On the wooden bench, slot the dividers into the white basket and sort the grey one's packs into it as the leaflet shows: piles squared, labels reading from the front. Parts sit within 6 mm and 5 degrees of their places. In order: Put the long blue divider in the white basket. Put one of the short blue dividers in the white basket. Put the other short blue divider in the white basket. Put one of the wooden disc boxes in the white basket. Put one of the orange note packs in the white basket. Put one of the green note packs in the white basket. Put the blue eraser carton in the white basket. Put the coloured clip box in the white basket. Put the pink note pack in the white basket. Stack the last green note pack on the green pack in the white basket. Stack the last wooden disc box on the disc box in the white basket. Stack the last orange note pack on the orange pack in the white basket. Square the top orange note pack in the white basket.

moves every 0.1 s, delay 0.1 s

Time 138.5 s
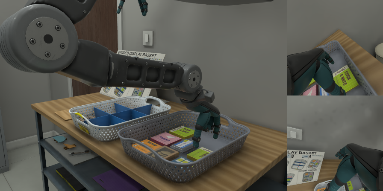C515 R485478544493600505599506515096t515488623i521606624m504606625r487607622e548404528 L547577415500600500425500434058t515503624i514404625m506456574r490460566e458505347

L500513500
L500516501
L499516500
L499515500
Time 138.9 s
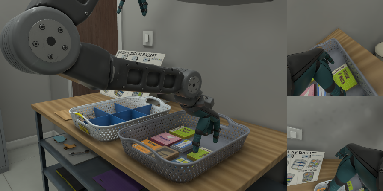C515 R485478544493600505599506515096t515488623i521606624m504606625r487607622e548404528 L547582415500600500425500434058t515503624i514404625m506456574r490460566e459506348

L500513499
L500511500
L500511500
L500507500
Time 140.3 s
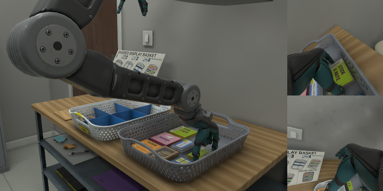C515 R485478544493600505599506515096t515488623i521606624m504606625r487607622e548404528 L547589415500600500425500434050t515497625i515408626m506456572r490460563e461507349

Lm500500497r500500497
Lm500500497
Lt500486500m500500497r500500497
L500499500m500500497r500499497
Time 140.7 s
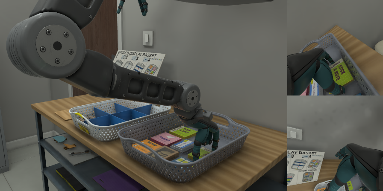C515 R485478544493600505599506515096t515488623i521606624m504606625r487607622e548404528 L547589415500600500425500434049t516496625i515408626m506456568r490460560e461507349

L500491500
L500481500m500500497r500499498
L501468500
L500459501500499500500m500500497r500499499
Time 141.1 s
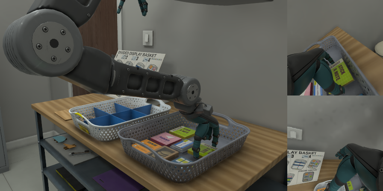C515 R485478544493600505599506515096t515488623i521606624m504606625r487607622e548404528 L547581415500600500425500434049t515496625i515408626m506456565r490459557e459506347

L493460508500494500500
L485467516500489500500
L479480523500484501500m500499499r500499499
L477491526500482501500
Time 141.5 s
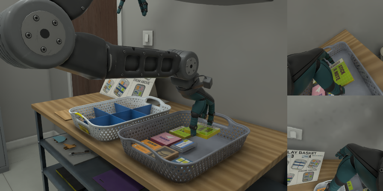C515 R485478544493600505599506515096t515488623i521606624m504606625r487607622e548404528 L541567421500600500435500424049t515496625i515408626m506456563r490458557e458503343

L475498527500481500500
L475500528500480500500e503502500
L474500528501480500500
L475500528501480501500
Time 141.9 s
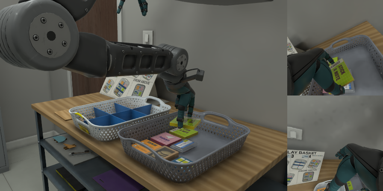C515 R485478544493600505599506515096t515488623i521606624m504606625r487607622e548404528 L530567433500600500460500408050t515496625i515408626m506455562r490457556e460503343

L475500526500481501500
L476499527500481500500
L474499528501480500500
L474500527501480501500
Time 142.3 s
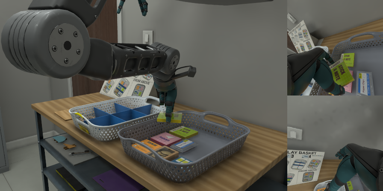C515 R485478544493600505599506515096t515488623i521606624m504606625r487607622e548404528 L519566444501600500488500401050t515496625i515408626m506455562r490457556e464506345

L475500526500481501500
L475500527500481500500
L475500528500480500500e514513514
L475500527500480501500e515514516
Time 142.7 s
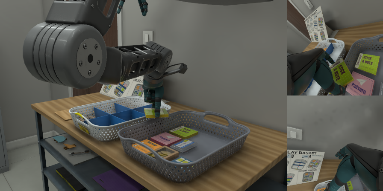C515 R485478544493600505599506515096t515488623i521606624m504606625r487607622e548404528 L508567455501600499517499401050t515496625i515408626m506455562r490457556e471512349

L475499528501481501500e516514518
L475499527501481501500t502486500i500516500e517513519
L475499527500480500500
L475500527500480500500
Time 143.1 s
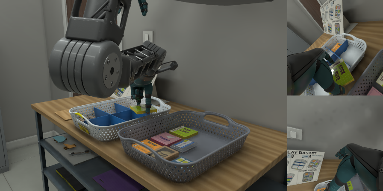C515 R485478544493600505599506515096t515488623i521606624m504606625r487607622e548404528 L499567465500600500541500409050t516496625i515408626m506455562r490457556e475516355

L476504526500482501500
L479509522500484501500
L486514515500489500500t499485500i501514501
L492516508501494500500
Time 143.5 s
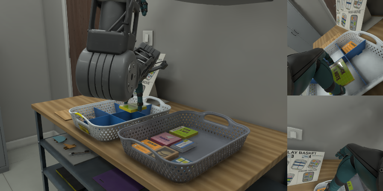C515 R485478544493600505599506515096t515488623i521606624m504606625r487607622e548404528 L489570476501600499564499423050t517497625i514409625m506455562r490457556e484521367

L497511503
hold
L500500500
hold
L500501499
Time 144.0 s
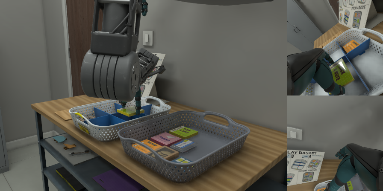C515 R485478544493600505599506515096t515488623i521606624m504606625r487607622e548404528 L488573477500600500565500424050t516497625i515408626m506455562r490457556e484521367

L499507500
L499515499
L499522500
L499527500e498501503
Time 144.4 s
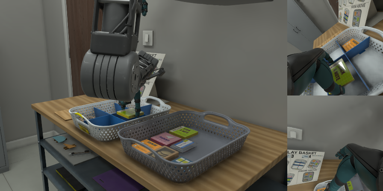C515 R485478544493600505599506515096t515488623i521606624m504606625r487607622e548404528 L487577476500600500565500424050t516497625i515408626m506455562r490457556e485521367

L499524500
L499519499
L501513500
L500510500t500489500i501512500
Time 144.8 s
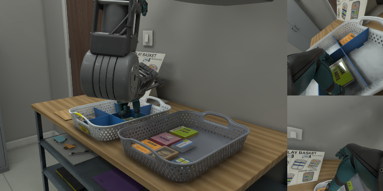C515 R485478544493600505599506515096t515488623i521606624m504606625r487607622e548404528 L487586476500600500565500424050t516497625i515408626m506455562r490457556e484522368

L500505500t500496500i500504500
Lt500501500i500499500
L500500500t500502500i500497500
hold
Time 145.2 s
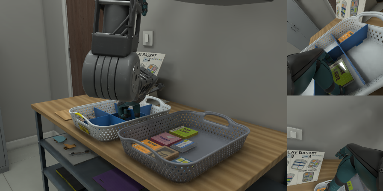C515 R485478544493600505599506515096t515488623i521606624m504606625r487607622e548404528 L487589476500600500565500424054t515499624i515405625m506455562r490457556e485522369

hold
Li500501500
Lt500502500m500501503r500501502
Li501500500m500501506r500501505
Li500499500r500501505
Lm500501505r500501505
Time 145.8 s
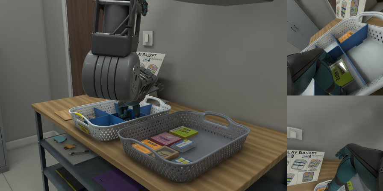C515 R485478544493600505599506515096t515488623i521606624m504606625r487607622e548404528 L487589476500600500565500424055t515501624i515406625m506456567r490458559e485522369

L500499500m500500505r500501504
L500492500m500500505r500501504
L500482500
L500471500m500500502r500500502
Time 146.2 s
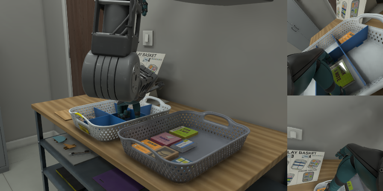C515 R485478544493600505599506515096t515488623i521606624m504606625r487607622e548404528 L487585476500600500565500424055t515501624i515405625m506456573r490460565e484522368

L501463498
L505463492499496500500e503498493
L509468484499490500500t500498500i501501500e511498490
L514480476500485500500t499499500i500501500e520498485
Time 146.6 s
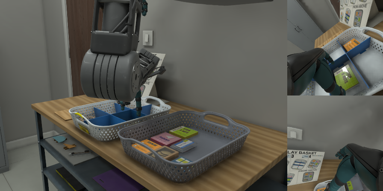C515 R485478544493600505599506515096t515488623i521606624m504606625r487607622e548404528 L489570473500600500570500428055t515501624i515405625m506456574r490460566e486521365

L517492470500483501500t500499500e525497482
L517499468500482501500
L517500469500481500500t500498500i500501500
L517500469500481500500t500499500
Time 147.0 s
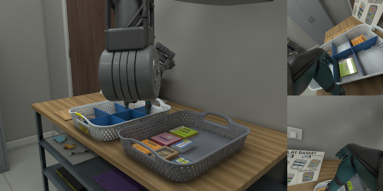C515 R485478544493600505599506515096t515488623i521606624m504606625r487607622e548404528 L496568460500600500586500449053t515500624i515406625m506456574r490460566e497519357

L517500469499481500500t500499500
L517501468499482500500i500501500
L517501468500482501500t500498500e520490485
L517501468500481501500t500499500i500501500e519489486
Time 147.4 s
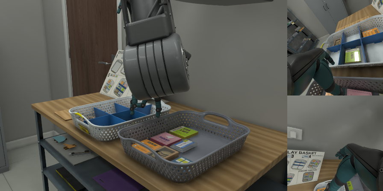C515 R485478544493600505599506515096t515488623i521606624m504606625r487607622e548404528 L504568447500600500597500475051t515498624i515407625m506456574r490460566e508515350

L516500469500481500500t500499500i500501500
L517500469499482500500i500501500
L516500468499482500500t500499500i500501500
L517500468500481500500i500501500
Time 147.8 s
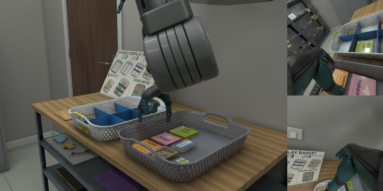C515 R485478544493600505599506515096t515488623i521606624m504606625r487607622e548404528 L510568435500600500600500498050t515498624i515408625m506456574r490460566e514510346

L517500469500481500500t500499500i500501500
L517500469499481500500i500501500e517486490
L516500469499482501500t500499500i500501500
L516500468500482501500i500501500
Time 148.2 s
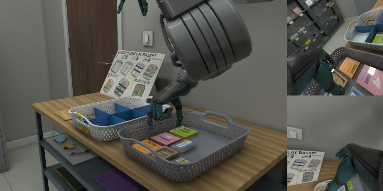C515 R485478544493600505599506515096t515488623i521606624m504606625r487607622e548404528 L518568420500600500596500530049t515497624i515410625m506456574r490460566e524502339

L517501468500481500500t500499500i500501500
L517501469500481500500t500494500i500506500m500500499r500500499
L516503469500482500500t500498500i500502500m500500501r500501500
L515509471499484500500
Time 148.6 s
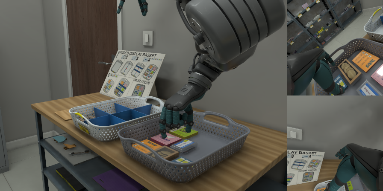C515 R485478544493600505599506515096t515488623i521606624m504606625r487607622e548404528 L525569407500600501584500554043t515493624i515414625m506456574r490460565e531494335

L512516476499486500500i500498500m500500501r500500501e506493497
L508519486500491500500e496504501
L503518493500496500500e489511503
L500512498e491509503
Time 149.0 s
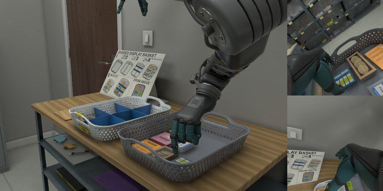C515 R485478544493600505599506515096t515488623i521606624m504606625r487607622e548404528 L529576399500600500575500566045t515494624i515412625m506456575r490460566e530494334

Le496504501
hold
hold
hold
hold
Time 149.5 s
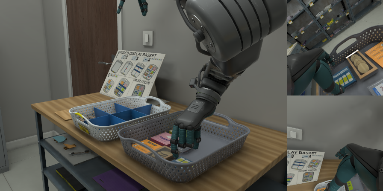C515 R485478544493600505599506515096t515488623i521606624m504606625r487607622e548404528 L529577400500600500575500566045t515494624i515412625m506456575r490460566e529495335

hold
L500500501
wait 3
L500506499
L499512499500499500500
L499515499
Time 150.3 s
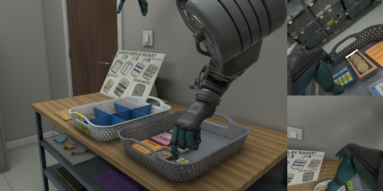C515 R485478544493600505599506515096t515488623i521606624m504606625r487607622e548404528 L529580399500600500575500566045t515494624i515412625m506456575r490460566e530496335

L499515499
L500514499
L500513500
L500512500
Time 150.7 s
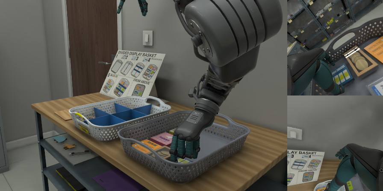C515 R485478544493600505599506515096t515488623i521606624m504606625r487607622e548404528 L529585399500600500575500566045t515494624i515412625m506456575r490460566e529497337

L500510500
L500506500
hold
hold
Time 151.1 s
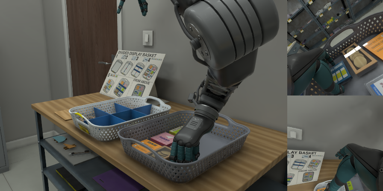C515 R485478544493600505599506515096t515488623i521606624m504606625r487607622e548404528 L529589399500600500575500566045t515494624i515412625m506456575r490460566e529499338

Lt500495500i500505500
hold
Lt500495500i500505500
Lt500496500i500505500
Lt500501500i500505500
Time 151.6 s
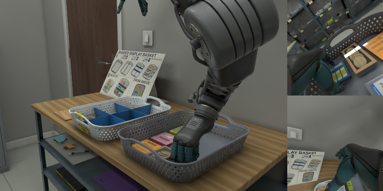C515 R485478544493600505599506515096t515488623i521606624m504606625r487607622e548404528 L529588399500600500575500566038t515490624i515417625m506456575r490460566e529499338

Lt500497500i500504500m500500499r500500499
Lt500490500i501508500m500500497r500500497
Lt500484499i501512499
Lt501484499i501513499m500500497r500500497
Lt501484498i501515498m500500497r500500497
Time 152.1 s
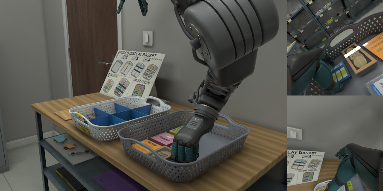C515 R485478544493600505599506515096t515488623i521606624m504606625r487607622e548404528 L529588399500600500575500566036t515489625i515418626m506456572r490460564e529499338

Lm500500497r500500497
Lm500500497r500500497
Lm500500497r500500497
L500499500
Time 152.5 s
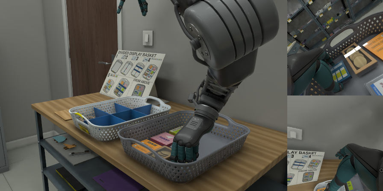C515 R485478544493600505599506515096t515488623i521606624m504606625r487607622e548404528 L529588399500600500575500566036t515488624i515419625m506456568r490460560e529499338

L500491500m500500497r500499497
L500481500
L500469500m500500497e499491490
L500460501500501500500m500499498r500499499e498489488
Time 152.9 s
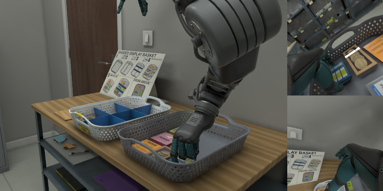C515 R485478544493600505599506515096t515488623i521606624m504606625r487607622e548404528 L529583399500600500575500566036t515488624i515419625m506456565r490459557e530496336

L497460506500506500500e496492490
L493466513500511500500e493499494
L489479518500515500500
L488490521500518500500
